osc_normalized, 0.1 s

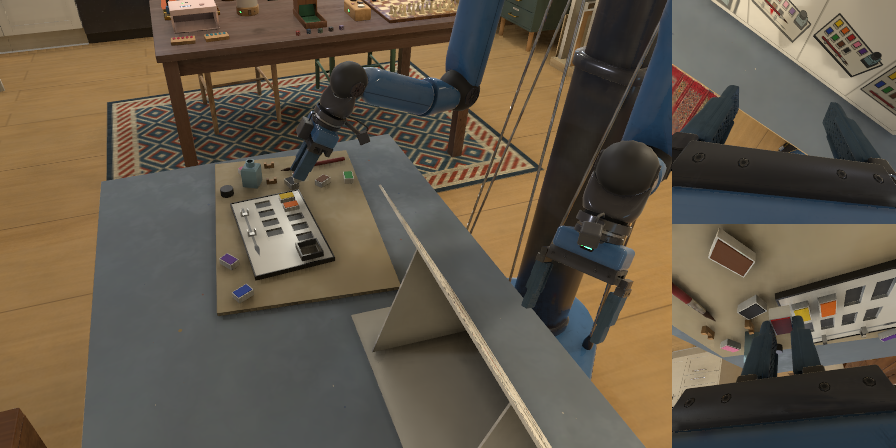R 537 -253 892, 46 -17 -87, 34 94 -1, 20. L 435 353 929, 47 18 -87, 17 -98 -11, 94. Base. Camera 981 619 1505, -41 -67 -62, -85 53 -1

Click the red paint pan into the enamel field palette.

[0.083, 0.107, -0.005, 0.004, 0.001, 0.040, 1.00, 0.000, 0.000, 0.000, 0.000, 0.000, 0.000, -1.00, 0.000, 0.000, 0.000]
